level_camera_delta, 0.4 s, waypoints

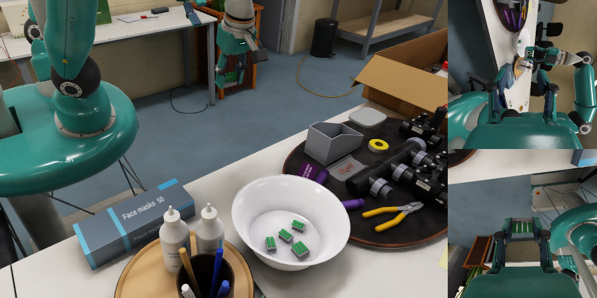R 13 316 688, -12 97 20, -86 0 -51, 37. L -71 220 910, 44 49 -75, 24 -87 -42, 57. Camera 1295, 0 61 79, 100 0 0

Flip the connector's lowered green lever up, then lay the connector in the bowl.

R518511404490498494490 L498497504500500500500
